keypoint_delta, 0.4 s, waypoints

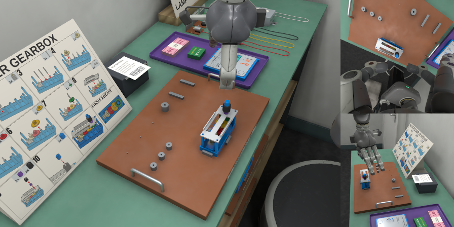R 107 420 556, 0 100 0, 12 0 99, 45, tips 0 -35 158, 30 118 163, 0 33 160, -30 124 157. Camera 624, -3 70 71, 100 5 0

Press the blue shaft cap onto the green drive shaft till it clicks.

R499469499501501497502500505t500500500i500503497m500500500r500501499
